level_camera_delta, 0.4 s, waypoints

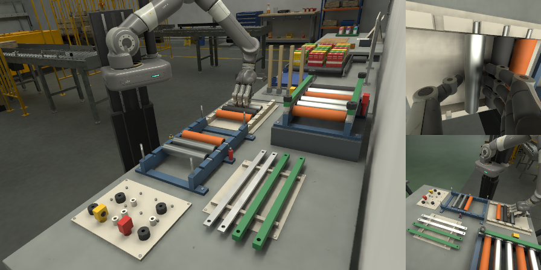R 178 497 1296, -14 97 -22, -51 -26 -82, 46, tips 0 -36 176, 30 34 178, 0 33 178, -30 34 178. Base. Camera 538, -4 45 89, 100 8 0

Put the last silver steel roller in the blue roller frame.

R500499500500500500488t500510500i500495500m500495500r500495500
